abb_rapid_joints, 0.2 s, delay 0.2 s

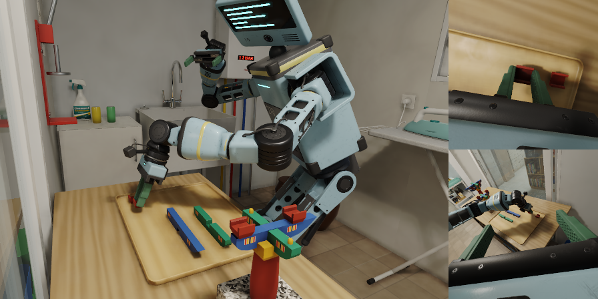R joints 93 35 -26 134 -101 74 24, 421 -56 1193, 41 85 -33, 90 -44 -4, 110. L joints 81 48 -57 88 -131 79 53, 620 368 801, 36 12 -92, 33 -94 0, 28. Torso joints 391. Base. Camera 507 1177 1179, -15 -95 -27, -99 15 4
T_ROB_R: MoveAbsJ [92.6,34.8,-26.4,134.3,-100.9,73.6,24.4], vmax, fine, tool0;
T_ROB_R: g_MoveTo 110.0;
T_ROB_L: MoveAbsJ [81.4,48.0,-57.0,87.9,-131.4,78.9,52.9], vmax, fine, tool0;
T_ROB_L: g_MoveTo 27.6;
Set_torso [390.7];
Set_base [0.0,0.0,0.0];

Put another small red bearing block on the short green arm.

T_ROB_L: MoveAbsJ [82.7,59.9,-51.8,97.6,-123.1,83.9,49.8], vmax, fine, tool0;
T_ROB_L: g_MoveTo 0.2;
